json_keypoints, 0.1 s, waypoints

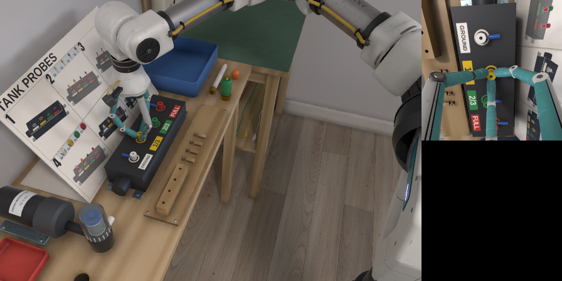R 636 -96 82, 0 0 -100, 90 -43 0, 9, tips 0 -12 199, 10 4 199, -9 4 199. Base. Camera 204 397 741, 29 -61 -73, -90 -44 1
{"arm": {"points": [635.6, -96.1, 201.8, 622.8, -89.6, 81.8, 648.9, -101.9, 81.8], "thumb": [0.0, -12.1, 199.0], "index": [10.0, 4.5, 199.0], "middle": [-8.5, 4.1, 199.1]}, "base": [0.0, 0.0, 0.000]}

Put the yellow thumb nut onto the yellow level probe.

{"arm": {"points": [633.9, -96.0, 200.5, 629.6, -86.9, 80.5, 638.8, -104.7, 80.5], "thumb": [0.0, 2.2, 194.7], "index": [-5.5, -5.3, 192.2], "middle": [5.7, -8.0, 192.1]}, "base": [0.0, 0.5, 0.000]}
